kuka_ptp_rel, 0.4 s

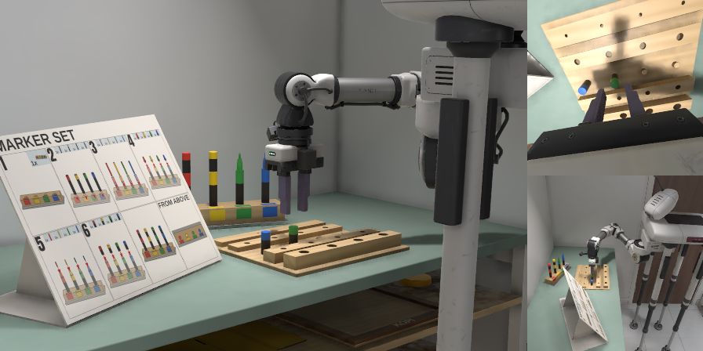R joints 63 100 -80 130 -75 91 -112, 597 20 90, -1 0 -100, -1 -100 0, 34. Torso joints 565. Base. Camera -597 1136 429, 74 -65 -17, -66 -76 1

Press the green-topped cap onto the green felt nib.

PTP_REL {A1 -0.12, A2 -0.61, A3 -1.34, A4 0.36, A5 -1.31, A6 -0.68, A7 0.22}
